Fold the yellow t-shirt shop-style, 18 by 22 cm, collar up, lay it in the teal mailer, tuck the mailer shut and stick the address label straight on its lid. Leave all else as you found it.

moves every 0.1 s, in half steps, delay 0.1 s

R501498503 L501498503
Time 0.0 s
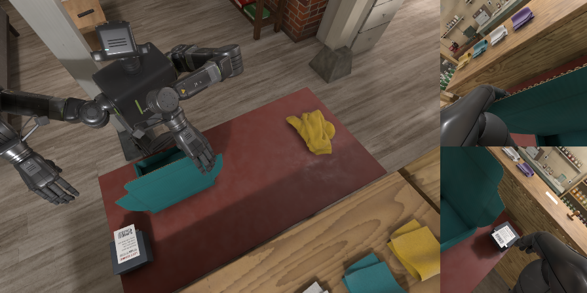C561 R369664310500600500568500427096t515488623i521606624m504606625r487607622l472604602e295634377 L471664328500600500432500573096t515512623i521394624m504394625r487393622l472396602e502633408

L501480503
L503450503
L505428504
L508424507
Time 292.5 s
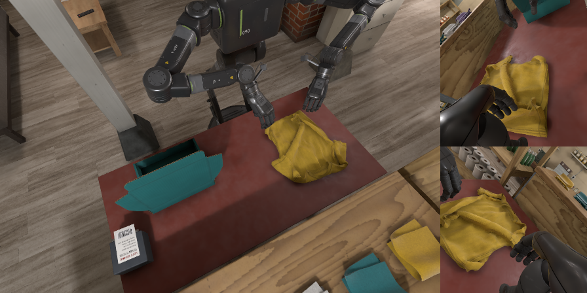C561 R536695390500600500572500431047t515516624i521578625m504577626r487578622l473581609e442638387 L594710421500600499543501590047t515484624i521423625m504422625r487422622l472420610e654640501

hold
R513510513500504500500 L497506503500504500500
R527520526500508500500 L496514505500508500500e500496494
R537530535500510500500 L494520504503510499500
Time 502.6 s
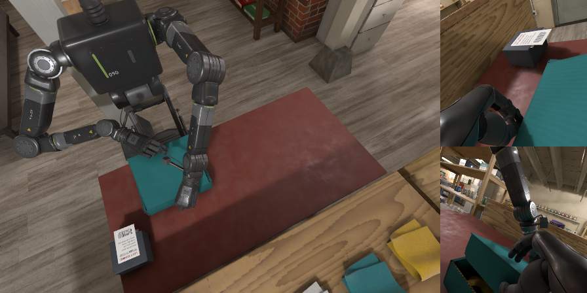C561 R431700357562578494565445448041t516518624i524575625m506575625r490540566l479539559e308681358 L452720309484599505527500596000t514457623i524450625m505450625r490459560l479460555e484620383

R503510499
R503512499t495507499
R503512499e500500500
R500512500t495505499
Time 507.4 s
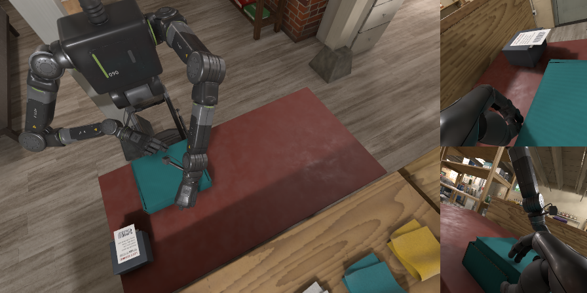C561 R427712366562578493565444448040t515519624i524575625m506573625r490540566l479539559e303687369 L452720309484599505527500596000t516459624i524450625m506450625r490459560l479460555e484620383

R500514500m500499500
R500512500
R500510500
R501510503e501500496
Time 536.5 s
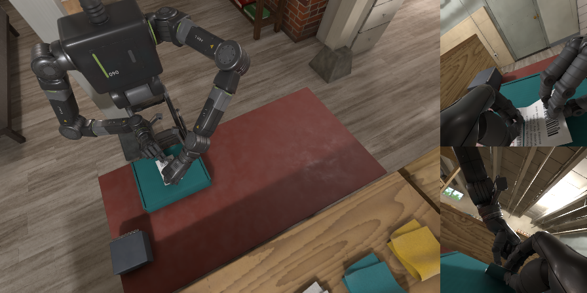C561 R432706349555551434516415449005t515534624i523553625m507554624r490542556l478542551e322705393 L440712332476597500569517571000t514459622i524451625m504451624r490458560l479460555e505625399

Rt500489500m500510501l500499503
Rt500491500r500499507l501498506
R500500500t501494500
Rr500499505l500500503
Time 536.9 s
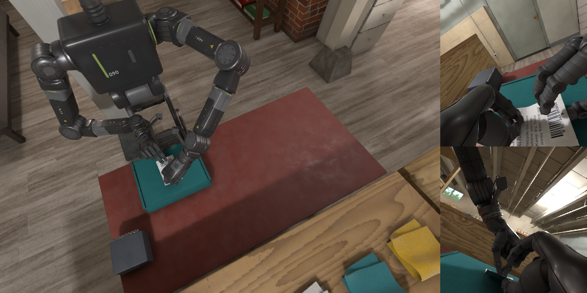C561 R432706349555551434516415449026t515523624i523564625m507564625r490541563l478539557e322705393 L440712332476597500569517571000t514459622i524451625m505451624r490458560l479460555e505625399

Rt501499500l500500502
hold
Rt501502500 Lt499499500
Rl501500501
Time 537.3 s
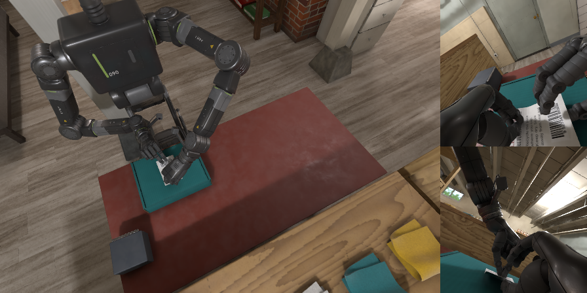C561 R432706349555551434516415449027t515522624i523564625m507564625r490540566l478539559e322705393 L440712332476597500569517571000t514459622i524451625m505451624r490458560l479460555e505625399

Rt501503500 Lm500500501
Rt501503500
Rt501503500
hold
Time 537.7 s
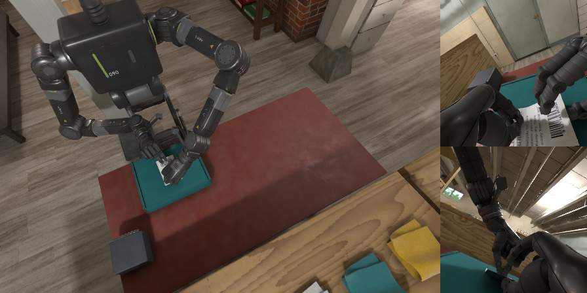C561 R431706349555551434516415449024t515525624i523564625m507564625r490540566l479539559e322705393 L440712332476597500569517571000t514459622i524451625m505451624r490458560l479460555e505625399

Rt500502500
hold
R499498502
R498498508
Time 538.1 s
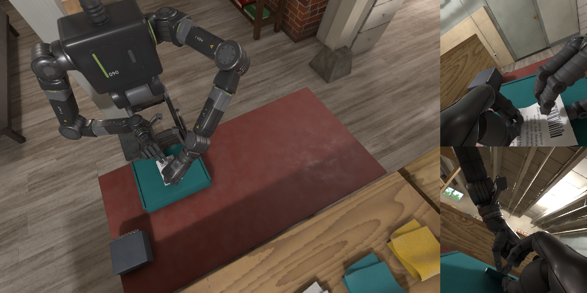C561 R431706350555551434516415449022t515527624i523564625m507564625r490540566l479539559e322705393 L440712332476597500569517571000t514459622i524451625m505451624r490458560l479460555e505625399

R494498513
R492498518t501500500e492498504
R489496522t501500500e490498505 Lm500499501
R487494519e490498505
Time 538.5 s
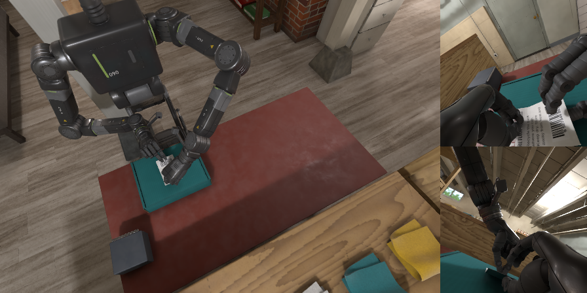C561 R430706352555550434516415449022t516527624i523564625m507564625r490540566l479539559e320705394 L440712332476597500569517571000t514459622i524451625m505452624r490458560l479460555e505625399

R487496515t499502500
R488492511
R481488506
R470478496501496503500t500501500
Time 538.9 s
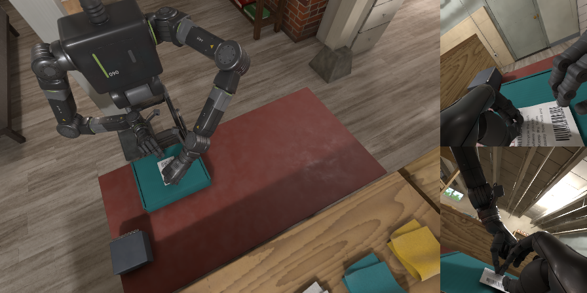C561 R427705355555551434516415449021t515528624i523564625m507564625r490540566l479539559e318704395 L440712332476597500569517571000t514459622i524451625m505451624r490458560l479460555e505625399

R458470488505492504500
R449464481505490504500
R445464476504488506500
R443468469504486506500
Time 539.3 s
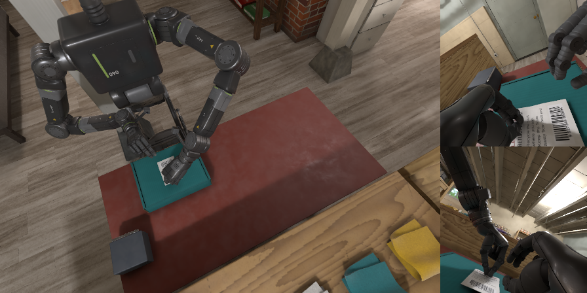C561 R418699352557554439522418448020t515529624i523564625m507564625r490540566l479539559e306699391 L440712332476597500569517571000t514459622i524451625m505451624r490458560l479460555e505625399

R442470460506484508500e421428440
R440470451508482509500
R440472445508480509500
R439474442508480509500
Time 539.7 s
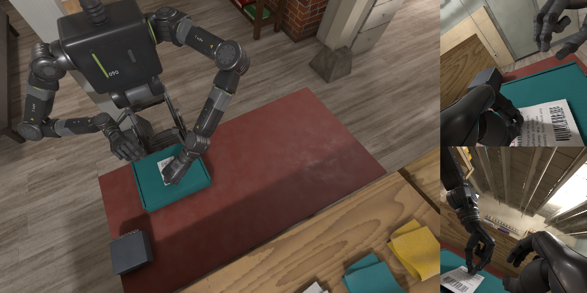C561 R407694344561560448533421448020t515529624i523564625m507564625r490540566l479539559e291683379 L440712332476597500569517571000t514459622i524451625m505452623r490458560l479460555e505625399

R441476443508482509500
R445476444508484507500 Lt499500500
R447478445506486506500
R450482448504486506500 Lt500500499
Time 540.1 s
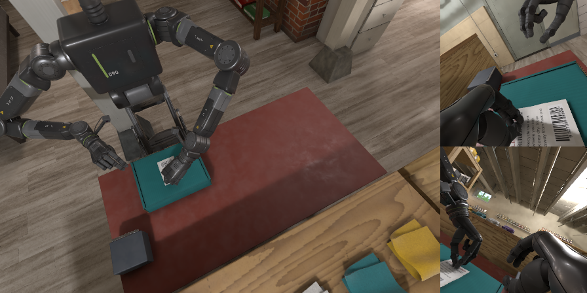C561 R397690335563565457541425448020t515529624i523564625m507564625r490540566l479539559e281666373 L440712332476597500569517571000t514459622i524451625m505452623r490458560l479460555e505625399

R454484449504488506500 Lt500500499m500498502
R457488450504488506500
R466488457504490506500 Lt500499500
R479494474 Lm500498502
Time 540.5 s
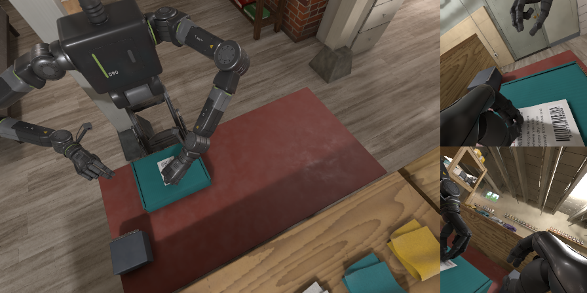C561 R387687325564569466549429450020t515529624i523564625m507564625r490540566l479539559e273647371 L440712332476597500569517571000t514460621i524451625m505452623r490458560l479460555e505625399

hold
hold
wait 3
R504498501
R506498500
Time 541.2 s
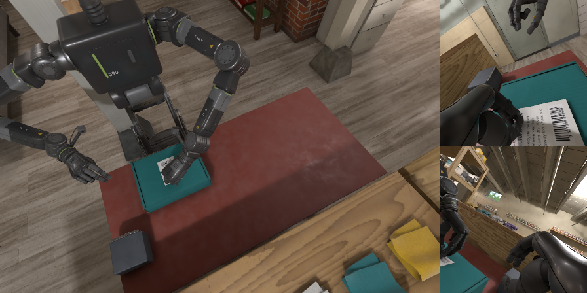C561 R386687324564569466550429450020t515529624i523564625m507564625r490540566l479539559e273645371 L440712332476597500569517571000t514459622i524451625m505452623r490458560l479460555e505625399

hold
hold
hold
L503500505
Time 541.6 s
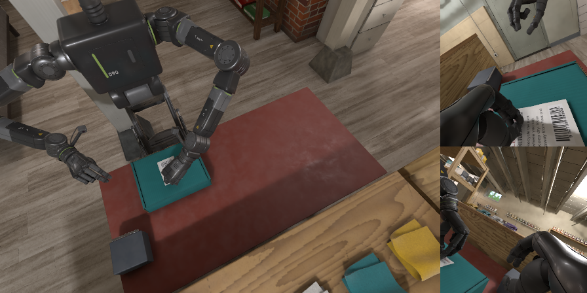C561 R387687323564569466550429450020t515529624i523564625m507564625r490540566l479539559e273646371 L440712332476597500569517571000t514459622i524451625m505452623r490458560l479460555e505625399

L500492506
L499488508t499499500m500499501
R501498503 L497486510
L495486515t500499500
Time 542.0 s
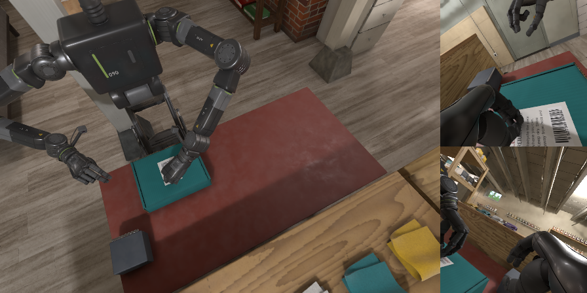C561 R387687323564569466550429450020t515529624i523564625m507564625r490540566l479539559e273646371 L440711333476597501569517571000t514459622i524451625m505450625r490458560l479460555e505623399

L493488521t500499500
L491492527m500501500
L491498529
L491502529t500499500
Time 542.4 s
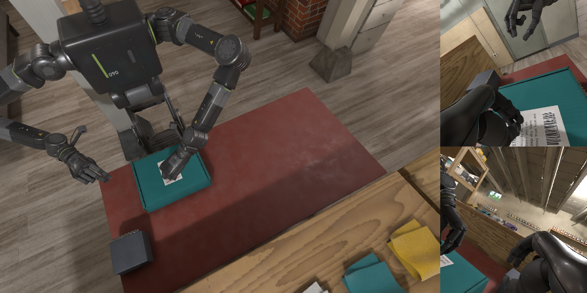C561 R387687323564569466550429450020t515529624i523564625m507564625r490540566l479539559e273646371 L438710337476597501569517571000t514459622i524451625m505451625r490458560l479460555e506620401

L489504526
L494508519t500498500m501501499
L497512510
L500518506
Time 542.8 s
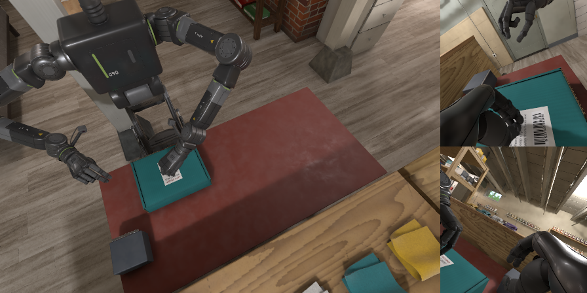C561 R387687323564569466550429450020t515529624i523564625m507564625r490540566l479539559e273646371 L436711341476597501569517571000t514458622i524451625m505450625r490458560l479460555e506620401

L501518503
L501512503
hold
hold
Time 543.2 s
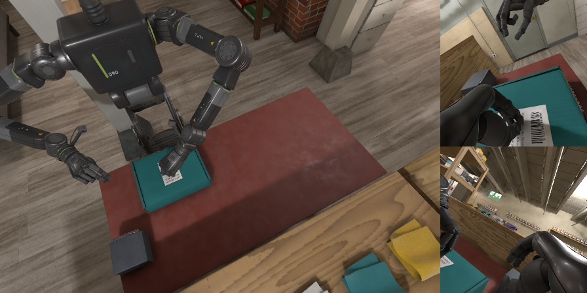C561 R387687324564569466550429450020t515529624i523564625m507564625r490540566l479539559e273646371 L436713341476597500569517571000t514458623i524451625m506451624r490458560l479460555e506622401

hold
L503500505
L503492505
L499488508
L497486510
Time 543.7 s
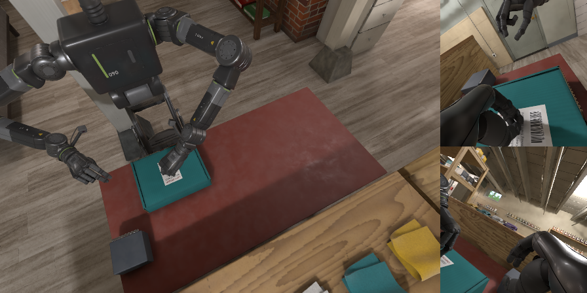C561 R387687323564569466550429450020t515529624i523564625m507564625r490540566l479539559e273646371 L436712341476597500569517571000t514458623i524450625m506450625r490458560l479460555e506621401

L494488517
L493490523
L491494527
L489496528
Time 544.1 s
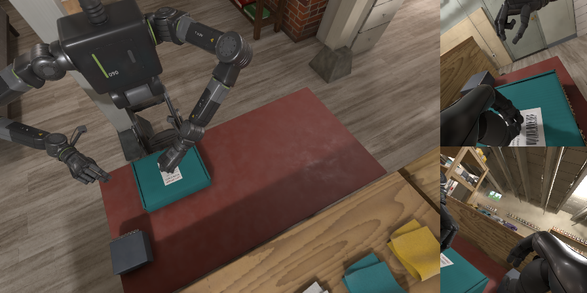C561 R387687323564569466550429450020t515529624i523564625m507564625r490540566l479539559e273646371 L434710345476597501569517571000t514458623i524450625m506450625r490458560l479460555e507618402

L489502528
L489504526
L494508519
L496510511
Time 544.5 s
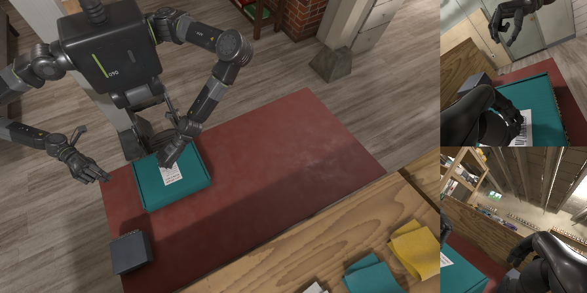C561 R387687323564569466550429450020t515529624i523564625m507564625r490540566l479539559e273646371 L432711349476597501569517571000t514458623i524450625m506450625r490458560l479460555e507617402

L500516506
L501518504
L501512503
hold
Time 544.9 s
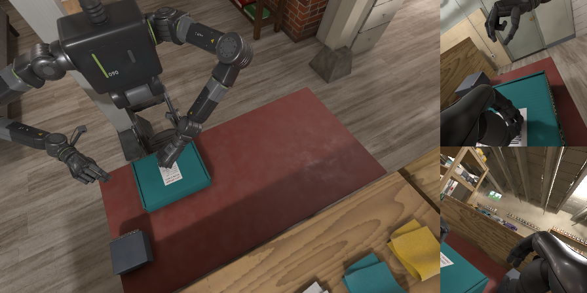C561 R387687324564569466550429450020t515529624i523564625m507564625r490540566l479539559e273646371 L432713350476597500569517571000t514458623i524450625m506451624r490458560l479460555e507620402

hold
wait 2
R503498499t500494500i501506500m500507500 L503486503t499504501i500497501m500496502l500500501
R501496498t500489500i501512500m500512500 L503466503t499524504i503478504m501475506r500500502l500500502
R499494497t500484500i500517500m500517500 L506448502499496502500t499543502i502455502m500457504l500501504
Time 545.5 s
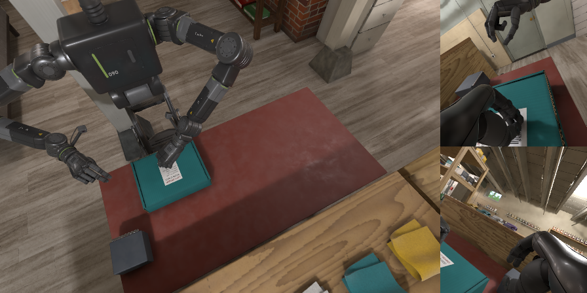C561 R387687323564569466550429450026t515526624i524567625m507567625r490540566l479539559e273646371 L432712350476597500569517571000t514460623i524449626m506449625r490458560l479460555e507617402

R496494499t500482500i500518500m500518500 L511444506497492501500t500548499i502453499m500450500r500500502l500501504
R498496499t500481500i500518500m500518500 L525444513496488501500t501535496i497469497m499466496r500500502
R499496497t500481500i500518500m500518500 L541446517495486503500i497483496m500482496r500500502
R499494497t500484500i500517500m500518500 L554452522495486503500r500500502
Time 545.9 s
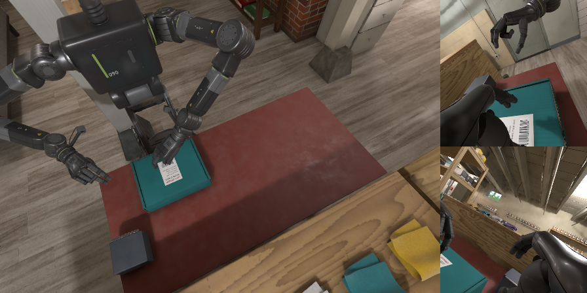C561 R386687323564569466550429450070t515505625i524589625m507590625r490540566l479539559e273645371 L435701351476597497565519574096t514510624i525400626m506397627r490458563l478461559e510608409

R499492497t500486498i500513499m500514500 L561458526495484503500t501501500
R499494497 L565462527493482502500r500501501
R497494497 L565466526493480502500r500501501
R497496497 L568472524492478504500
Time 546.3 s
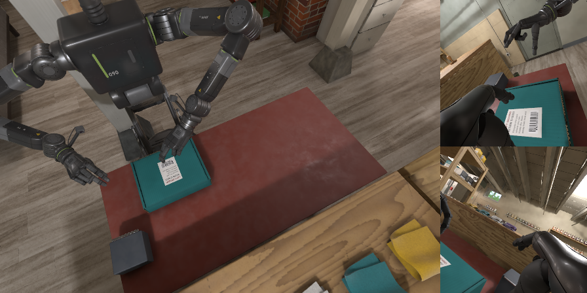C561 R386686322564569466550429450096t515489623i524605624m507606625r490540566l479539559e272643371 L446694356475596490555523580096t515513623i524395625m506394626r490459565l478461559e517604423

R497494497 L570474525492478504500
R497496497 L572478524491478503500e535518600
R497494497 L572478524491478501500e530528602
R497496497 L575482522493478502500e528538608
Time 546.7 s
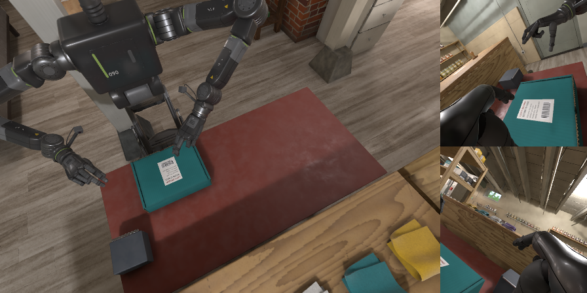C561 R385685321564569466550429450096t515488623i524605624m507606625r490540566l479539559e272642371 L459689360474595481543529586096t515512623i524395625m506394626r490459565l478461559e523607442

R497494497 L574484524493478502500e518540605
R497496497 L572486524492480504500e511544602
R497496495 L570488523493480502500e504544596
R497494495 L567488520493480502500e499542588
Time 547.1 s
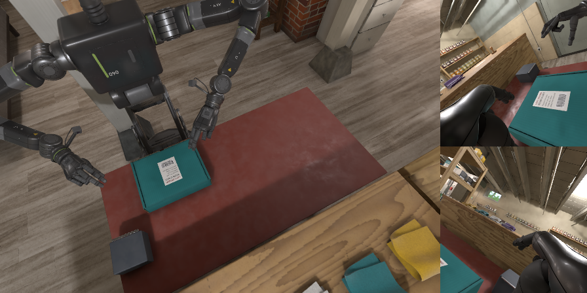C561 R384684321564569466550429450096t515488623i524605624m507606625r490540566l479539559e272641371 L473686364476593472529534589096t515512623i524395625m506394626r490459566l478461559e526615461

R497494495 L566490517493482502500e493542578
R497496497 L564492517493482502500e490542570
R497496497 L562492516494484500500e488542568
R497496495 L558494515494484500500e486540561
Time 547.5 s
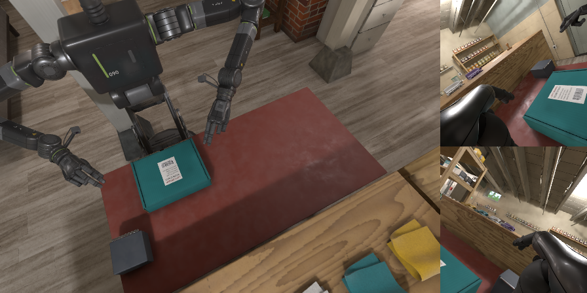C561 R383683320564569466550429450096t515488623i524605624m507606625r490540566l479539559e272639371 L486684367478591465517539591096t515512623i524395625m506394626r490459566l478461559e524623476

R497498495 L556496514495484503500
L541498511
R499498497 L522498505497494501500
hold
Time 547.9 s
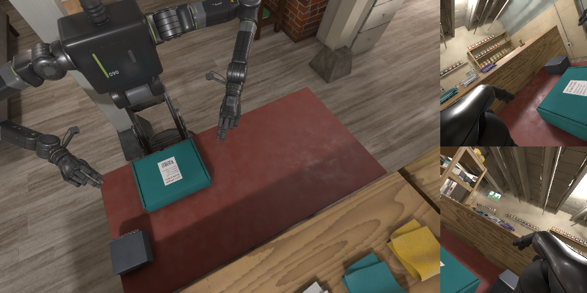C561 R383683320564569466550429450096t515488623i524605624m507606625r490540566l479539559e272639371 L495683370480590461509542591096t515512623i524395625m506394626r490459566l478461559e522628483

L501500498
hold
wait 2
R499500497 L501498496
hold
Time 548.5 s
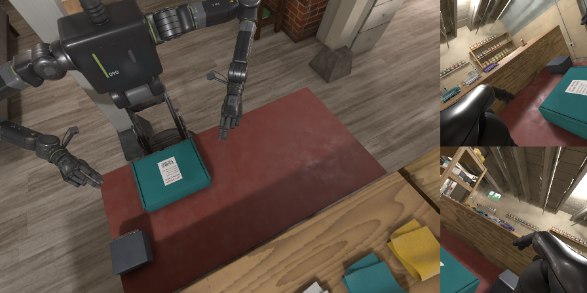C561 R383683320564569466550429450096t515488623i524605624m507606625r490540566l479539559e271639371 L495683370481590460508542590096t515512623i524395625m506394626r490459566l478461559e522628483

L503500497
hold
hold
hold
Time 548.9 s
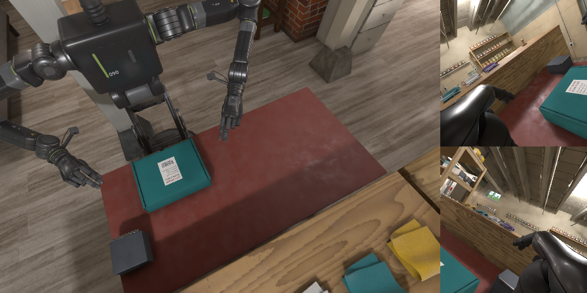C561 R383683319564569466550429450096t515488623i524605624m507606625r490540566l479539559e271638371 L496683369481590460508542590096t515512623i524395625m506394626r490459566l478461559e522628483

hold
hold
hold
hold
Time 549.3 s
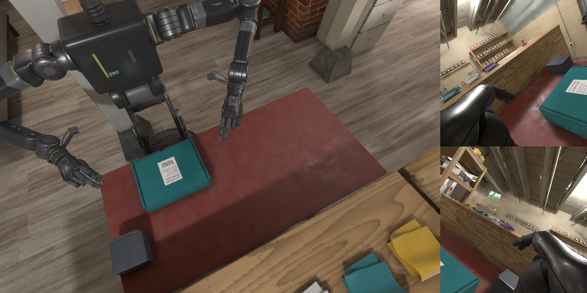C561 R383683319564569466550429450096t515488623i524605624m507606625r490540566l479539559e271638371 L496683369481590460508542590096t515512623i524395625m506394626r490459566l478461559e522628483

hold
hold
hold
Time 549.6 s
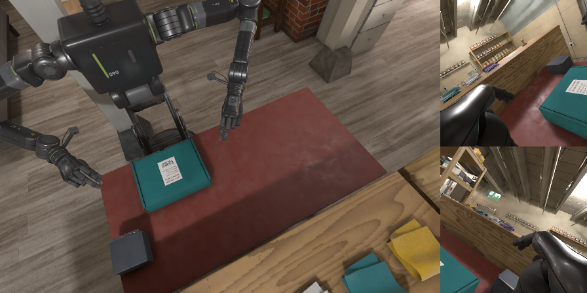C561 R383683319564569466550429450096t515488623i524605624m507606625r490540566l479539559e271638371 L496683369481590460508542590096t515512623i524395625m506394626r490459566l478461559e522628483

hold
hold
hold
hold
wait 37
done
